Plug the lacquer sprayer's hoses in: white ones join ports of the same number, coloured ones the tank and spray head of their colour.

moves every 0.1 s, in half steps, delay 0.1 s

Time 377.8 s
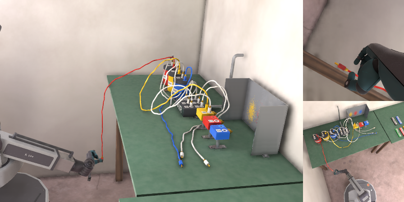C522 R431806735565520573425501567008t517528604i518567605m507536587r491532578l481533570e401780672

R521514533
R520506526
R516502517
R509500509
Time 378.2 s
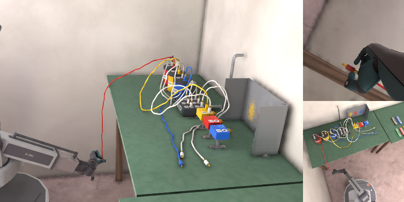C522 R435809741566520572426500567008t517528604i518567605m507536587r491532578l481533570e405782677

hold
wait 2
R501498498
hold
hold
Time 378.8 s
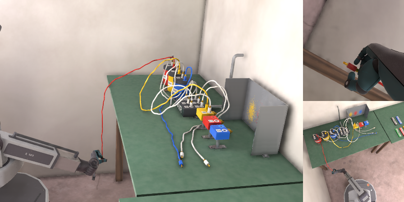C522 R436809742566520572426500567008t517528604i518567605m507536587r491532578l481533570e405782677

hold
Rt500504500i500497500
Rt500505500i500495499
hold
Rt500503500i501495499
Ri501495499
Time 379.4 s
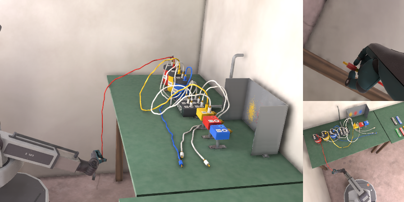C522 R436809742566520572426500567002t517533604i518562604m507536587r491532578l481533570e405782677

Rt500502500
Rt500498499i500499500
Rt500501498i500498499m500499498r500499498l501499498
Rt501503498m500498496r500499496l502499496
